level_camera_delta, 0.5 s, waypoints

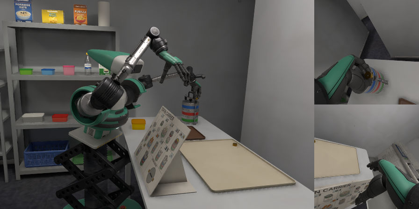R 79 142 1130, 0 100 0, 92 0 -39, 96, tips 15 -12 123, 21 106 124, 4 106 125, -13 107 122, -28 104 102. L 305 348 1902, 0 100 1, -59 1 -81, 18, tips 15 -29 124, 24 -62 125, 6 -62 125, -10 -43 56, -22 -41 51. Base. Camera 1312, 1 21 98, 100 -3 0

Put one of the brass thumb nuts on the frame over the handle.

R500500500 L497500500499565500485t500486496i499508497m500508497r500501500l501500500
